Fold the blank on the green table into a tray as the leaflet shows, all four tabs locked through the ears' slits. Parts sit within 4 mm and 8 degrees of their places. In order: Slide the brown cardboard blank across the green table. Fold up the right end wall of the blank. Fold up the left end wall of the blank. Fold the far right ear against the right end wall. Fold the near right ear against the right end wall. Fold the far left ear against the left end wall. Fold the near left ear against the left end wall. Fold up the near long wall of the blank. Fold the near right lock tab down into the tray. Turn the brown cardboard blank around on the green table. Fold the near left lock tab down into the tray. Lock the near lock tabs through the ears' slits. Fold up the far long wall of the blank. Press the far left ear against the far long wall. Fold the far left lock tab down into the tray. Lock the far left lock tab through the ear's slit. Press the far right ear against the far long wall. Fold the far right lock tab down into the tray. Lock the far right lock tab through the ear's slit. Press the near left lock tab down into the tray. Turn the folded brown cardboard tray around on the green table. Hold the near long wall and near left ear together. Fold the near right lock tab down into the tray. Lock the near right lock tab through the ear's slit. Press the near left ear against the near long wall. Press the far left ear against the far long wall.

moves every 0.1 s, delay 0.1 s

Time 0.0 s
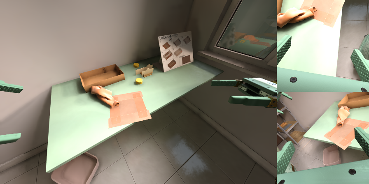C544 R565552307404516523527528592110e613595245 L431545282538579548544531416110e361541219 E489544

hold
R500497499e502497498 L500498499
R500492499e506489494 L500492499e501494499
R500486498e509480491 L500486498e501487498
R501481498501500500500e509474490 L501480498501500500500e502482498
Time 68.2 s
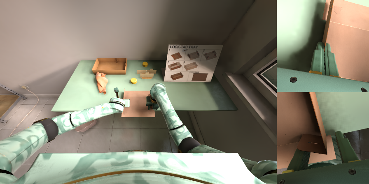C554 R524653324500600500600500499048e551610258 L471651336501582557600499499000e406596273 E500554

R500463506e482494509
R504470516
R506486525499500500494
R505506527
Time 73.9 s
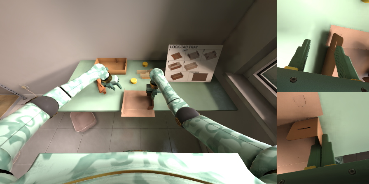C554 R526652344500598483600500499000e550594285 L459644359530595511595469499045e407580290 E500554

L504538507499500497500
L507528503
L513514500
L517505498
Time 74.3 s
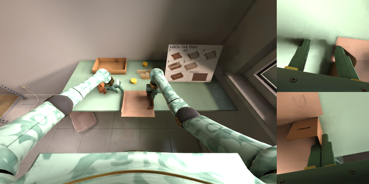C554 R526652344500599483600500499000e550594285 L461657362535594508594465499046e419583293 E500554

L522505496
L522505494500500500500
L520504491500500501500
L518502487500501504500
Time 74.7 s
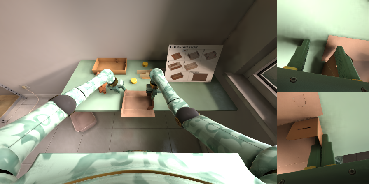C554 R526652344500598483600499499000e550594285 L468657361532594508595468499046e422583294 E500554

L512498484500501508500
L508492482500500511500
L502486483500500513500
L500485487499500515497
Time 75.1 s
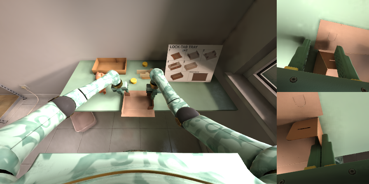C554 R526652344500598483600500499000e550594285 L472655355519598509598481499045e421584293 E500554

L498485492499500515500
L500486497497500512497
L501491500493500506500
L502495501492500502497
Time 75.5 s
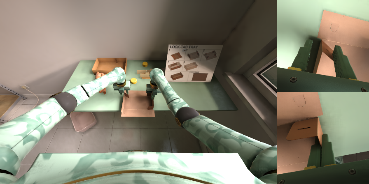C554 R526652344500598483600500499000e550594285 L472649352501600506600499499039e423581295 E500554

hold
L500499500499500500497
L500499499
L500499499500500500497
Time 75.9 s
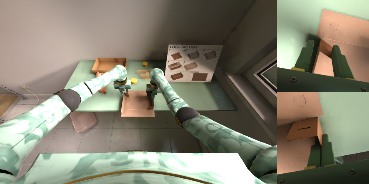C554 R526652344500598483600500499000e550594285 L472649353500600500600500499033e427579298 E500554

hold
L500500500500500500497
hold
L500499500500500500497
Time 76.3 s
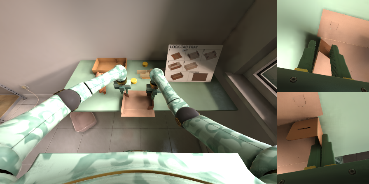C554 R526652344500598483600500499000e550594285 L472649353500600500600500499027e427579297 E500554

hold
L500500499500500500497
L500500499
L500500499500500500497
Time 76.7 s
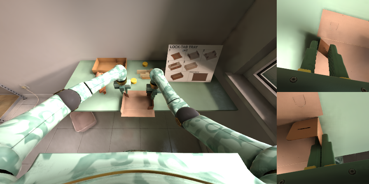C554 R526652344500598483600500499000e550594285 L472649353500600500600500499021e427579298 E500554

L500499500
L500499500500500500497
hold
L500500499500500500497
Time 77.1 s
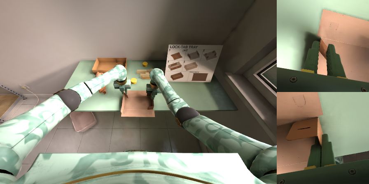C554 R526652344500598483600500499000e550594285 L472648353500600500600500499015e427579298 E500554

hold
L500500499500500500497
L500499500
hold
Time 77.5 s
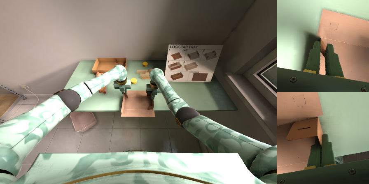C554 R526652344500598483600500499000e550594285 L472649353501600500600499499010e427579297 E500554

hold
L500502499500500500497
L500507499
L500512499
L500516499
L500519498
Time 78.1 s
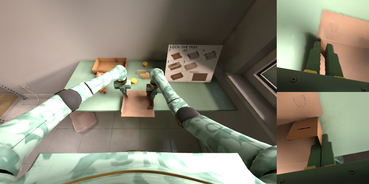C554 R526652344500598483600500499000e550594285 L472650353501600500600499499010e428580298 E500554

L500518497
L500514497
L501508498501500500497
L501503499
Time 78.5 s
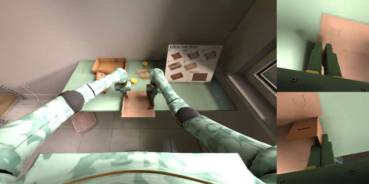C554 R526652344501598483600499500000e550594285 L472655353500600499600500499006e431581297 E500554

hold
L501501498500500499506
hold
hold
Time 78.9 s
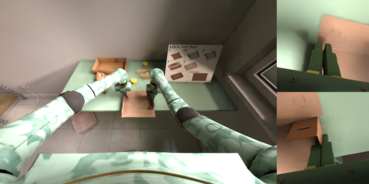C554 R526652344501598483600499500000e550594285 L472656353500600500600500499005e430581297 E500554

L501501499500500500524
hold
hold
hold
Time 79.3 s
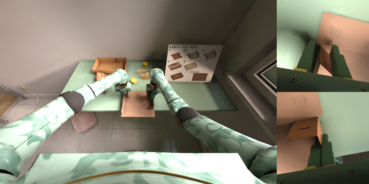C554 R526652344500599483600499499000e550594285 L472656352500600500600500499029e431581297 E500554

L501496499500500500516
L504489499
L505477499500500500504
L503463499
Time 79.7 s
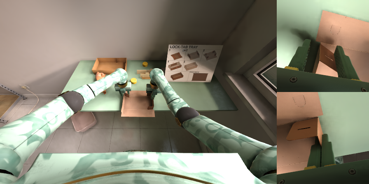C554 R526652344500598483600500499000e550594285 L473654352500600500600500499045e430581297 E500554

L497461491500500498500
L490471477501500494500
L484486464502500491500
L481497457502500490500
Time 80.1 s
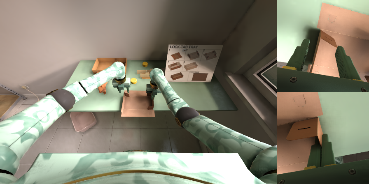C554 R526652344500598483600500499000e550594285 L472640348504600502600496499049e419579296 E500554

L481503455502500490497
L481504455502500489500
L481505455502500489500
L481508455502500489500
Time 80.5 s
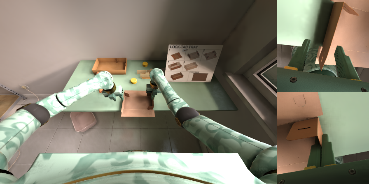C554 R526652344500598483600500499000e550594285 L464640331519598506598481499046e398583281 E500554

L487518464501500490500
L496532477500500493500
R501500500 L502539488500500496500
L504536494500500498500
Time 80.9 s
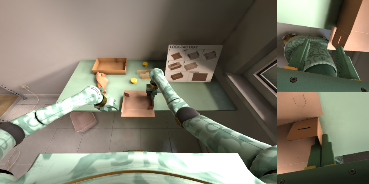C554 R526652344500599483600500499000e550594285 L459647316532594508595468499046e387585266 E500554

L508525496500500498500
L513511498
L517502500
L517499502
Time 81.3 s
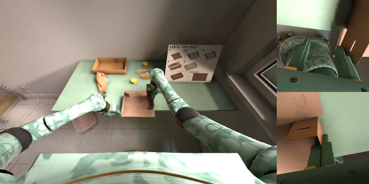C554 R526652344500598483600500499000e550594285 L462658314535593507594465499046e390590264 E500554

L515499504500500501500
L513498507500499503500
L512496509500500506500
L509493512500500510500
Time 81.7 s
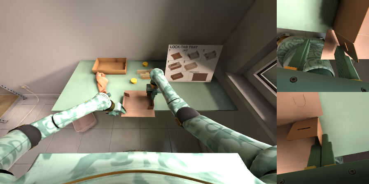C554 R526652344500598483600500499000e550594285 L469658316533594508594467499046e395593267 E500554

L506490514500500512500
L502487513500500515500
L500485511500500516497
L500484507500500515500e519495519
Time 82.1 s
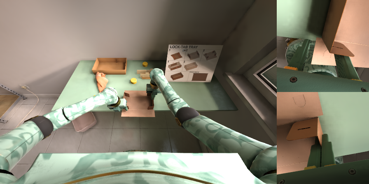C554 R526652344500598483600500499000e550594285 L471654321517598508599483499046e403592276 E500554

L500486503498500512497
L501491501493500506500
L502495500492500501497
L501498500495500500500
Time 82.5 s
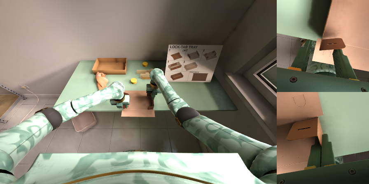C554 R526652344500599483600500499000e550594285 L471649324500600504600500499039e410589283 E500554

L500499500498501500497
hold
L500499500501500500497
hold
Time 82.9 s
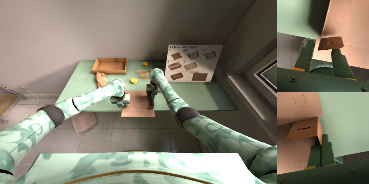C554 R526652344500598483600500499000e550594285 L471649324500600499600500498033e411589285 E500554

L500500499500500500497
hold
L501500500500500500497
hold
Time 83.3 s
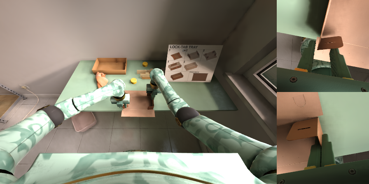C554 R526652344500598483600500499000e550594285 L471649324500600500600500499027e411589285 E500554

L500499499500500500497
hold
L500499500500500500497
L500500500
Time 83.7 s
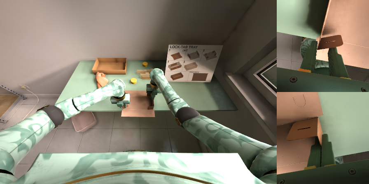C554 R526652344500598483600500499000e550594285 L472648324500600500600500499021e411589285 E500554

L500500500500500500497
hold
L500499499500500500497
hold
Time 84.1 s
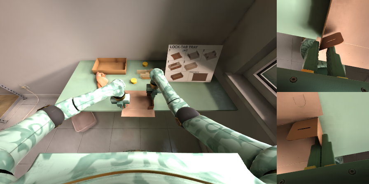C554 R526652344500598483600500499000e550594285 L472649324500600500600500499015e411589285 E500554

L500500500500500500497
L500500500
L500500500500500500497
hold
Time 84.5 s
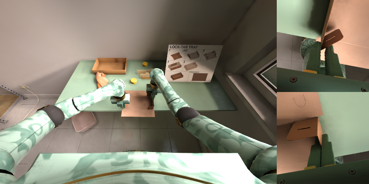C554 R526652344500599483600500499000e550594285 L472649324500600500600500499010e411589285 E500554

L500502500
L500507500
L500512500
L500517500500499500500
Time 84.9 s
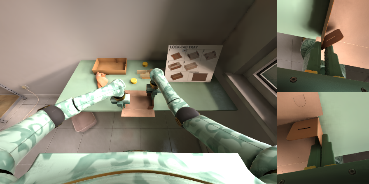C554 R526652344500599483600500499000e550594285 L472649324500600500600500498009e411589285 E500554

L500519501
L499519501
L499515500
L500509500
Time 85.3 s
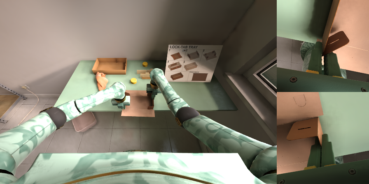C554 R527652344501599483600499498000e550594285 L471654324500600500600500499006e412591284 E500554

hold
L501503500500500499497
hold
hold
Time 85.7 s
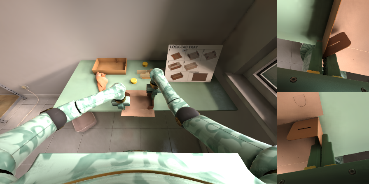C554 R527652344501599483600499498000e550594285 L471656324500600500600500499005e412591283 E500554

L501502500500500500506
hold
hold
hold
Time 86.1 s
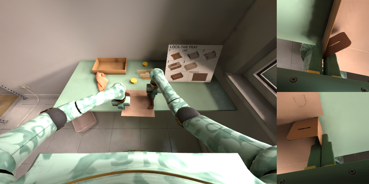C554 R527652344501599483600499498000e550594285 L471656324500600500600500499004e413591283 E500554

L501502500499500499524
hold
hold
hold
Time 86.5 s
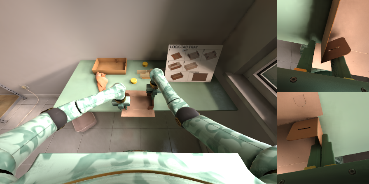C554 R526652344500598483600499499000e550594285 L472656324500600499600500499028e413591283 E500554

L501496499500500500517
L504489499
L504478499500500500503
L503466500
